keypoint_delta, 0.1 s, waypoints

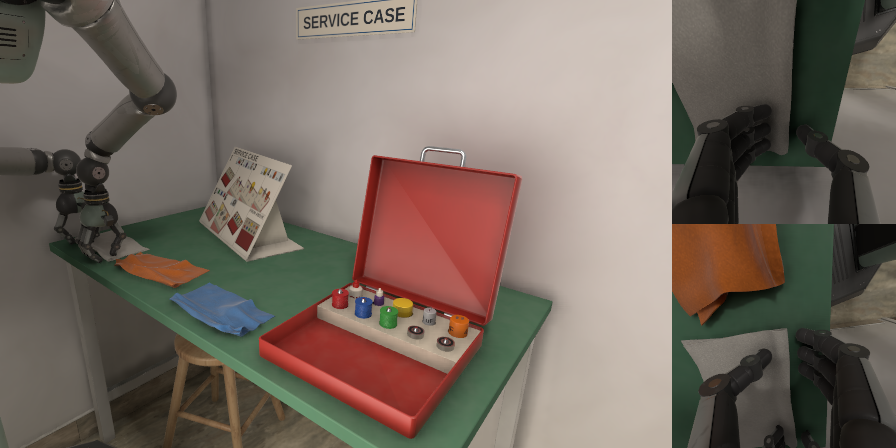R -645 464 1098, -1 100 -2, -66 -2 -75, 29, tips 0 -23 144, 23 22 146, 0 23 146, -23 24 146. L -780 463 1214, 0 100 1, -67 1 -74, 29, tips 0 24 144, 23 -23 146, 0 -23 146, -23 -22 146. Base. Camera 481, 1 31 95, 100 -2 0

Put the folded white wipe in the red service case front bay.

R502502502496500495502500503t500504500i500497500m500497500r500497500 L501500502505500504497501494t500497501i500503501m500504501r500504501 B500500500
